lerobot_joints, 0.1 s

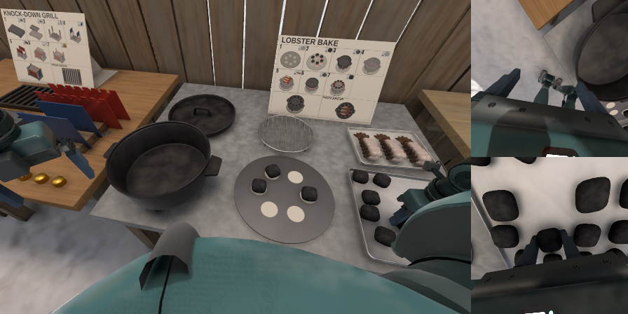R joints 23 112 -73 118 88 -39 29, 202 -506 24, -1 0 -100, -31 -95 0, 43. L joints 90 64 -82 119 -86 96 -108, 392 267 208, 1 0 -100, 29 -96 1, 110. Torso joints 321. Base. Camera 105 -20 526, 64 -16 -75, -25 -97 0
{"right_j1.pos": 23.3, "right_j2.pos": 111.8, "right_j3.pos": -73.5, "right_j4.pos": 118.2, "right_j5.pos": 87.5, "right_j6.pos": -38.8, "right_j7.pos": 29.2, "right_grip.pos": 39, "left_j1.pos": 90.2, "left_j2.pos": 64.3, "left_j3.pos": -82.4, "left_j4.pos": 119.0, "left_j5.pos": -86.4, "left_j6.pos": 96.3, "left_j7.pos": -108.2, "left_grip.pos": 100, "t1.pos": 321.2, "forward.pos": 0.0, "left.pos": 0.0, "turn_left.pos": 0.0}

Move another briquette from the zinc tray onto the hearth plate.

{"right_j1.pos": 24.9, "right_j2.pos": 116.3, "right_j3.pos": -70.9, "right_j4.pos": 121.4, "right_j5.pos": 91.7, "right_j6.pos": -42.0, "right_j7.pos": 26.2, "right_grip.pos": 30, "left_j1.pos": 90.2, "left_j2.pos": 64.4, "left_j3.pos": -82.5, "left_j4.pos": 119.0, "left_j5.pos": -86.4, "left_j6.pos": 96.2, "left_j7.pos": -108.2, "left_grip.pos": 100, "t1.pos": 321.2, "forward.pos": 0.0, "left.pos": -0.1, "turn_left.pos": 0.0}
